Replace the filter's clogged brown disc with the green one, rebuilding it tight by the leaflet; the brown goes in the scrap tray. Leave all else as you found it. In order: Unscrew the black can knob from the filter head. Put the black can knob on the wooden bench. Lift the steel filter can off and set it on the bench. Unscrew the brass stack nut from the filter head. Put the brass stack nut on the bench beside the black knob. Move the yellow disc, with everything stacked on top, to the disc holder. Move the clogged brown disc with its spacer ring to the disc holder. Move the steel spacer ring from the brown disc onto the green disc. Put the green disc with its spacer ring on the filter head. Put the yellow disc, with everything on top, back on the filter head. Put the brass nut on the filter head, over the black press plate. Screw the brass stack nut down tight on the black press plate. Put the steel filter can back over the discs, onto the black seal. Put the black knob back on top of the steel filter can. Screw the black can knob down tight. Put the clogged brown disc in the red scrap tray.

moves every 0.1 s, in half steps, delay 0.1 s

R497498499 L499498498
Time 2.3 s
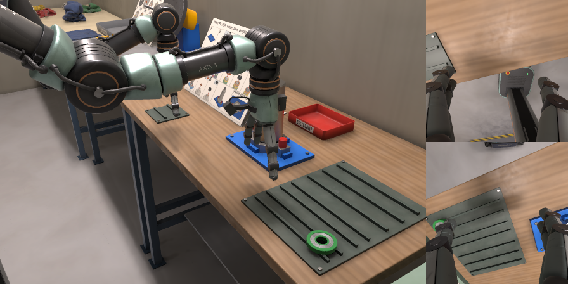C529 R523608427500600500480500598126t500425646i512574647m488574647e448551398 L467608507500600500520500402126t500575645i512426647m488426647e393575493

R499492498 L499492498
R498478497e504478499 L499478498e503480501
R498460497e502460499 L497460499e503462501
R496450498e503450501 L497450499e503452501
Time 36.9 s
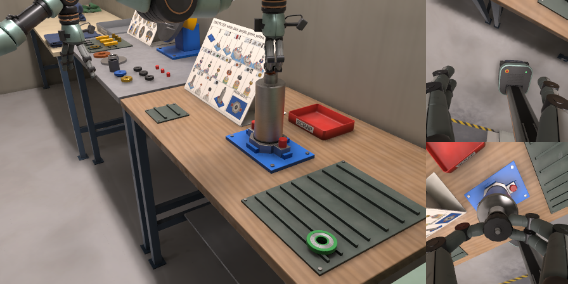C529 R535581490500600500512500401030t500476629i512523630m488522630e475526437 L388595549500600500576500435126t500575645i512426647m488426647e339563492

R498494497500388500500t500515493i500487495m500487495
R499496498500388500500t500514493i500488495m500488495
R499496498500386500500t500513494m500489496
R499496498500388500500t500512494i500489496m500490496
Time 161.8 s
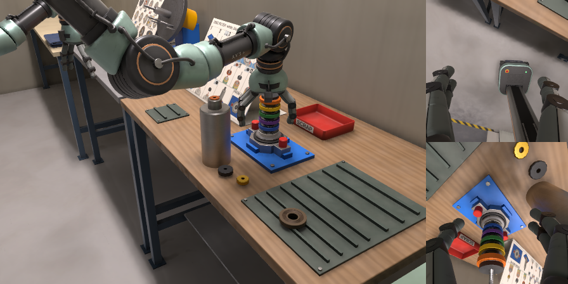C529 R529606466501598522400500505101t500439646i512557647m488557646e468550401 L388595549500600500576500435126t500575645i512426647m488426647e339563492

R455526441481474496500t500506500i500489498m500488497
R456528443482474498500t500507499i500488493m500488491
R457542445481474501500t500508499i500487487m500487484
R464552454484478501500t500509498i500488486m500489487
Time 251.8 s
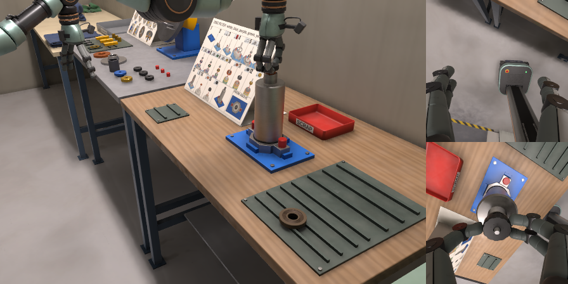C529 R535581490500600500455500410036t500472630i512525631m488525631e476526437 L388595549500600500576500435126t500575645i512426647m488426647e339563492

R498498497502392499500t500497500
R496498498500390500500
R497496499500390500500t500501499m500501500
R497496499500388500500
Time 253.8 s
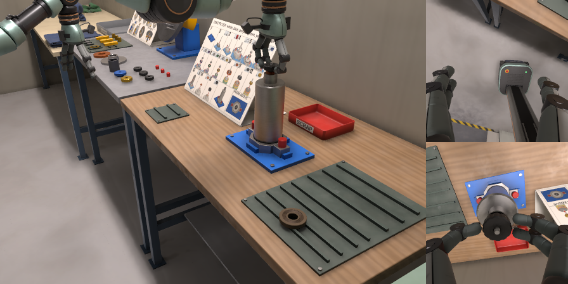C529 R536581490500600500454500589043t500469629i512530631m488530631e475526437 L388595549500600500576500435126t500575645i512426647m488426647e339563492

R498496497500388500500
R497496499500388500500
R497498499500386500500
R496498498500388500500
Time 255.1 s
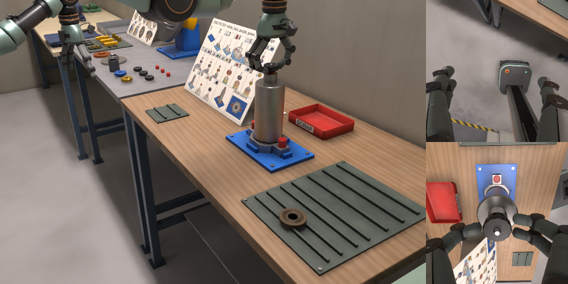C529 R536581490500600500415500448042t500470629i512529631m488529631e476526437 L388595549500600500576500435126t500575645i512426647m488426647e339563492

R496498498502504499500t500498500i500495500m500495500
R495498496500514500500t500501499i500497499m500497499
R496498498500530500500t500509495i500492496m500492496
R497498499500562500500t500518491i500487493m500487493
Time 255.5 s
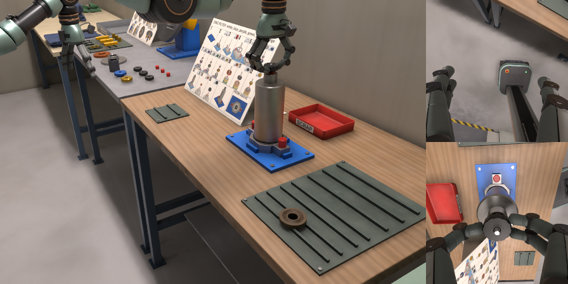C529 R535581490500600500412500452035t500472629i512523631m488524631e475526437 L388595549500600500576500435126t500575645i512426647m488426647e339563492

R497496499500594500500t500519490i500486493m500486493
R496496498500610500500t500519491i500485493m500485494
R496494498500614500500t500517492i500485494
R496494498500614500500m500486495
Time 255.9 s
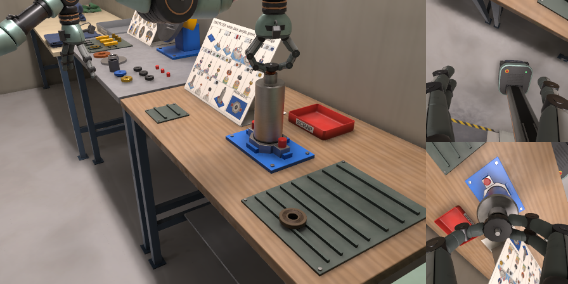C529 R536581490500600500400500510030t500476628i512522630m488523629e475526437 L389595549500600500576500435126t500575645i512426647m488426647e339563492

R496496498499610498500t500515493i500486495m500487495
R496496498499612498500t500514494i500488495m500488496
R497496499500612500500t500513494m500489496
R497496499500614500500t500512495i500490496m500490497
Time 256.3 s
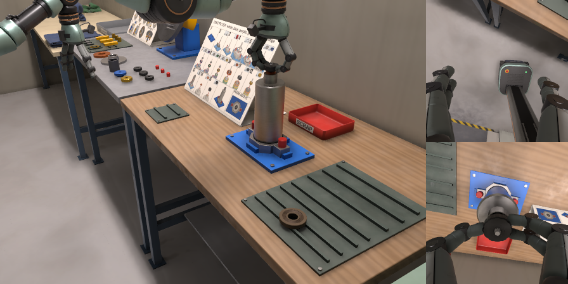C529 R535581490500600500439501579030t500475629i512522630m488523630e475526437 L388595549500600500576500435126t500575645i512426647m488426647e339563492

R497496499500616500500t500511495m500491497
R497496499500614500500i500491496
R497498499500614500500m500492497
R497498499500612500500t500510496i500492497
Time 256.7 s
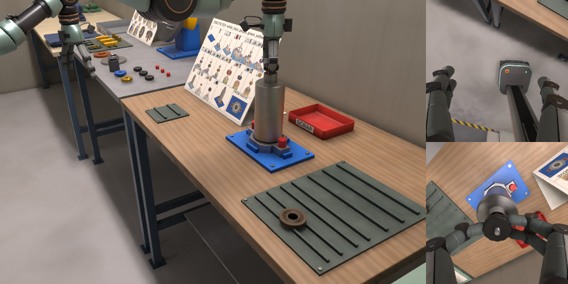C529 R535581490500600500519500598030t500475629i512522630m488523630e476526437 L388595549500600500576500435126t500575645i512426647m488426647e339563492

R497498499499612498500
R499498498499612498500
R498498497500614500500m500493497
R498498497500614500500
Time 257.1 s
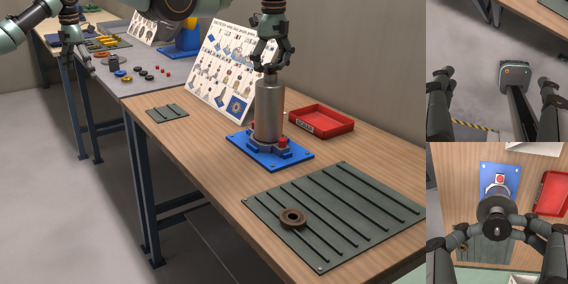C529 R535581490500600499584500554031t500475629i512522630m488523630e476525437 L388595549500600500576500435126t500575645i512426647m488426647e339563492

R498498497500610500500
R496498498500612500500
R498498497500614500500
R498498497500614500500
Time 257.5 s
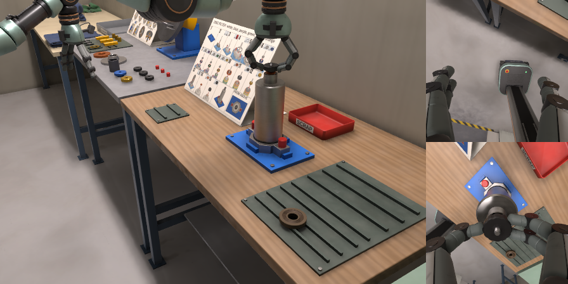C529 R535581490499600500597500475031t500475629i512522631m488523630e476526437 L388595549500600500576500435126t500575645i512426647m488426647e339563492

R498498497500614500500
R496498498500612500500
R496498498500614500500
R496498498500612500500
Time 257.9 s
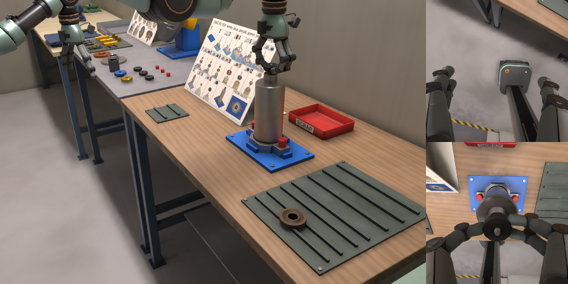C529 R535581490499600500547501411031t500475629i512522631m488523630e476526437 L388595549500600500576500435126t500575645i512426647m488426647e339563492

R496498498500612500500
R496498498500612500500
R496498498500606500500
R496498498500568500500
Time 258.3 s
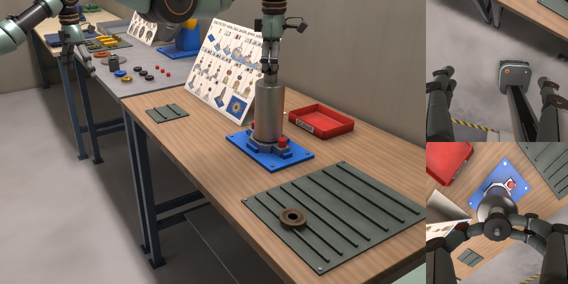C529 R535581490500600501467501406031t500475629i512522631m488523630e476526437 L388595549500600500576500435126t500575645i512426647m488426647e339563492

hold
hold
hold
Rt500505498i500496499m500496499
R496496498500498500500t500500501i500499500m500499500
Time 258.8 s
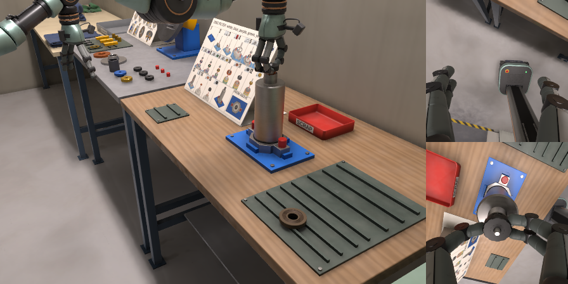C529 R535581490500600501441500420031t500475629i512522631m488523630e476526437 L388595549500600500576500435126t500575645i512426647m488426647e339563492

R496496498500486500500t500498500i500501500m500501500
R496498498500468500500t500498500i500503500m500503500
R497498499500436500500t500497500i500504500m500504500
R499498498500406500500t500495501i500506500m500506500
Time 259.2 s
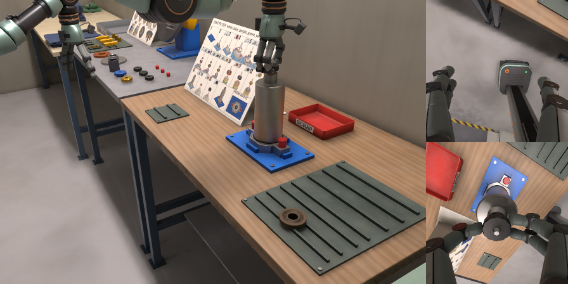C529 R535581490499600500455500411036t500472630i512525631m488525631e476526437 L388595549500600500576500435126t500575645i512426647m488426647e339563492

R498496497502388499500t500496500m500504500
R498496497502388499500t500499500
R498498497499388498500
R496498498500386500500
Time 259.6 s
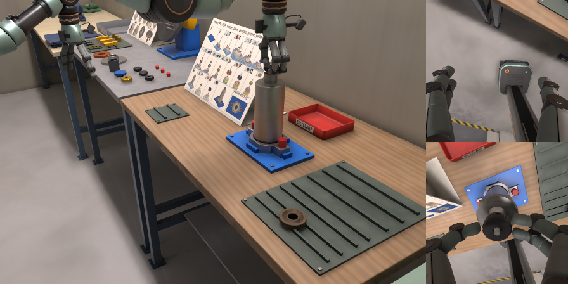C529 R535581490499600500532500405044t500468630i512530631m488529631e476526437 L388595549500600500576500435126t500575645i512426647m488426647e339563492

R496498498500386500500
R498496497500388500500
R498496497500386500500
R498498497500386500500
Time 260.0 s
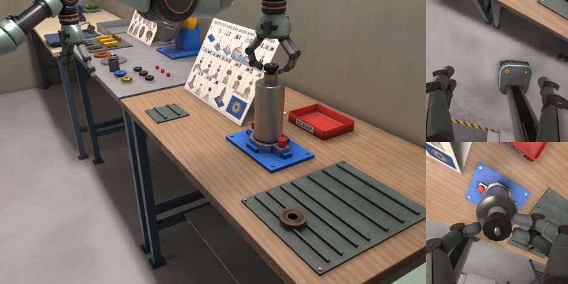C529 R535581490500600500592500460044t500469630i512530631m488529631e476526437 L388595549500600500576500435126t500575645i512426647m488426647e339563492

R498498497502388499500
R496498498500386500500
R496498498500386500500
R497496499501388502500
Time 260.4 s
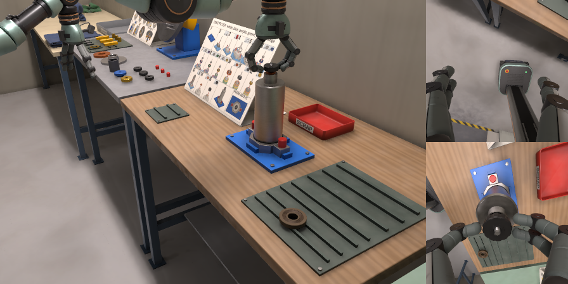C529 R535581490500600499591500541044t500469630i512530631m488529631e475526437 L388595549500600500576500435126t500575645i512426647m488426647e339563492

R499498498500388500500
R499496498500388500500
R496498498500388500500
R498496497500388500500
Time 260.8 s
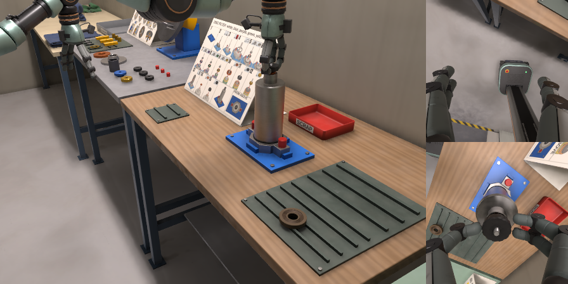C529 R535581490500600500531500595044t500469630i512530631m488529631e476526437 L388595549500600500576500435126t500575645i512426647m488426647e339563492

R498498497500388500500
R498498497500392500500
R496498498500434500500
hold
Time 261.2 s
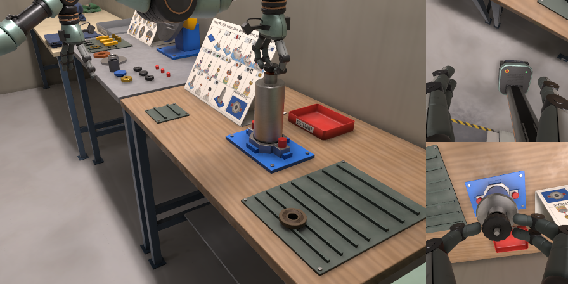C529 R535581490500600500456500590044t500469630i512530631m488529631e475526437 L388595549500600500576500435126t500575645i512426647m488426647e339563492

hold
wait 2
Rt500506500i500495500m500496500
R498496497t500507500m500495500
Ri500495500m500495500
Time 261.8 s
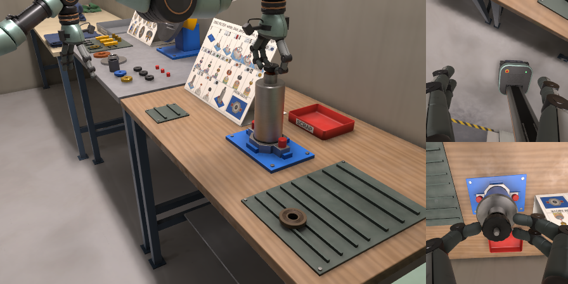C529 R535581490500600499452501588042t500470630i512529631m488529631e475526437 L388595549500600500576500435126t500575645i512426647m488426647e339563492

R499498498500506500500t500499499i500495500m500495500
R497498499500524500500t500501498i500497499m500497499
R497498499502548499500t500509495i500492496m500492496
R496498498502578499500t500518491i500487493m500487493
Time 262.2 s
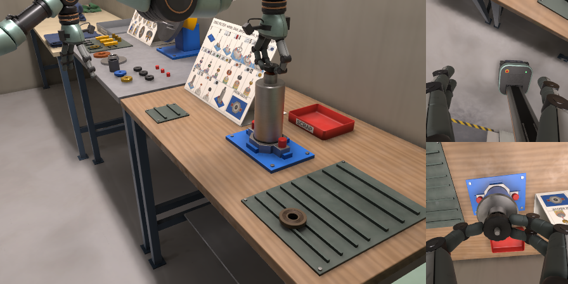C529 R535581490500600499459500591034t500473630i512524631m488524631e476526437 L388595549500600500576500435126t500575645i512426647m488426647e339563492

R496496498500600500500t500519490i500486493m500486493
R496496498500610500500t500519491i500485494m500485494
R497494499500612500500t500518492m500486495
R497494499500616500500t500517492i500486494
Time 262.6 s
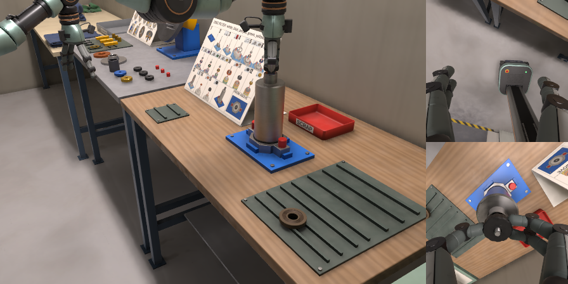C529 R535582490500600500524500597030t500476628i512523629m488522629e475526437 L389595548500600500576500435126t500575645i512426647m488426647e339563492

R497496499500614500500t500516492i500487494m500487495
R497496499500612500500t500514493i500488495m500489495
R497496499500614500500t500513494i500489496m500490496
R497496499499614498500t500512494i500490496
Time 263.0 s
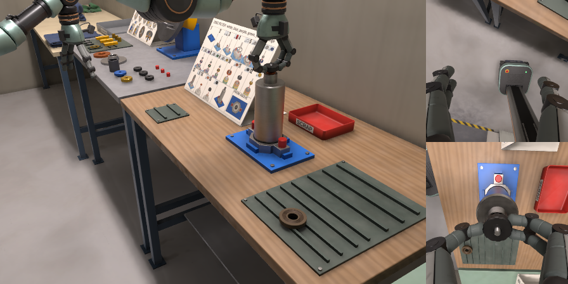C529 R535582490499600500588501547030t500476629i512522630m488522630e476526437 L388595549500600500576500435126t500575645i512426647m488426647e339563492

R499496498499614498500t500511495m500491497
R499496498500614500500i500491496
R499496498500614500500m500492497
R499496498500612500500t500510496i500491497
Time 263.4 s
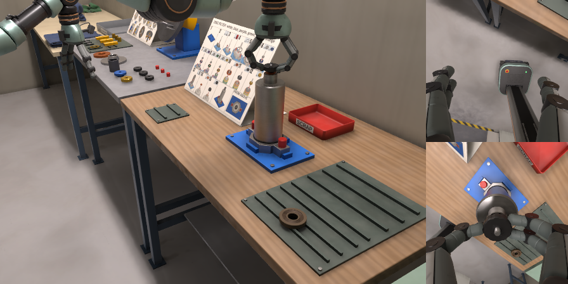C529 R535582490499600500594500466030t500475629i512522630m488522630e476526437 L388595549500600500576500435126t500575645i512426647m488426647e339563492

R499498498499616498500i500492497
R498498497499614498500
R498496497500608500500
R498498497500570500500
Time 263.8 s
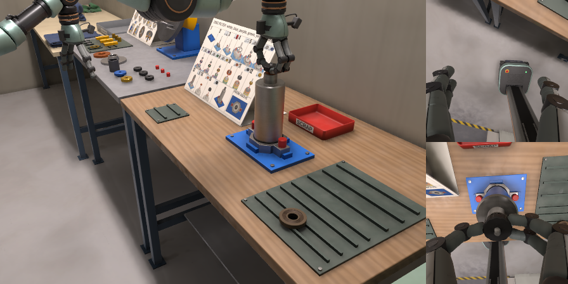C529 R535582490500600500540500408031t500475629i512523630m488523630e476526437 L388595549500600500576500435126t500575645i512426647m488426647e339563492

R498498497500528500500
hold
hold
R495498496500530500500
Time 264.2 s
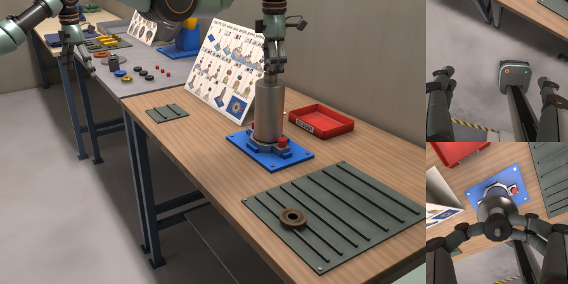C529 R536582490500600500511500401031t500475629i512522630m488523630e476526437 L388595549500600500576500435126t500575645i512426647m488426647e339563492

R496498498500554500500
R496498498500542500500
hold
Rm500489495
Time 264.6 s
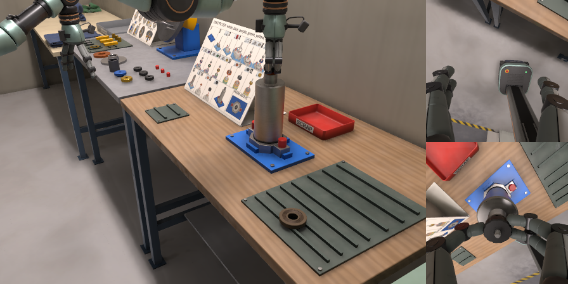C529 R536582490500600500487500401030t500475629i512521630m488524630e476525437 L389595549500600500576500435126t500575645i512426647m488426647e339563492

hold
Rt500510496i500495498m500491496
Rt500504503i500501504m500495502
Rt500487515i500519515m500514515
Rt500464518i500541518m500536518
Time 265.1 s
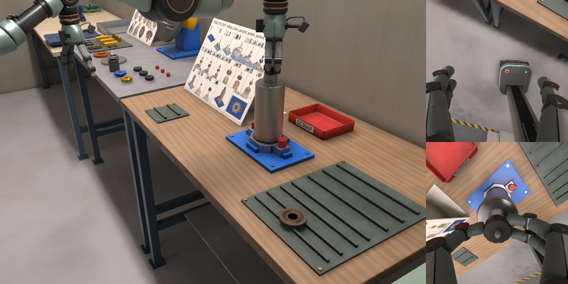C529 R536581490500600500486500401032t500475632i512522633m488525632e476525437 L389595549500600500576500435126t500575645i512426647m488426647e339563492

R492500498t500458512i500547511m500545512
Rt500465502i500532503m500532503
hold
Rt500491498i500507498m500507498
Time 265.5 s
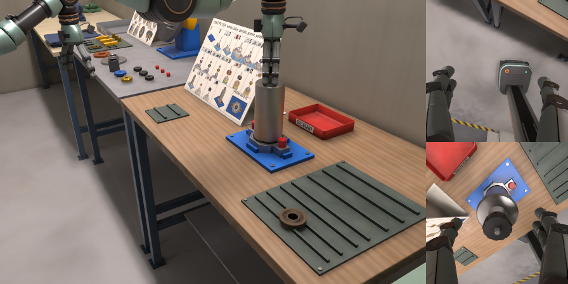C529 R535582490500600500485500401122t500431647i512570648m488569648e476526437 L388595549500600500576500435126t500575645i512426647m488426647e339563492

hold
R498494497t500503499i500498499m500498499
R498484497t500512500i500489500m500489500
R498472497i500489500m500489500
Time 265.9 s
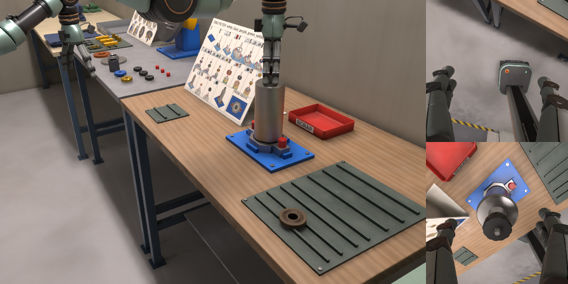C529 R535581490500600500485500401125t500428646i512571647m488570647e476526437 L388595549500600500576500435126t500575645i512426647m488426647e339563492

R497458492502498499500t500510499i500490499m500490499
R498452482502494496500t500507499i500490499m500490499
R498466462504484492500t500506500i500489500m500489500
R500484440507474488500t500505500i500488500m500488500
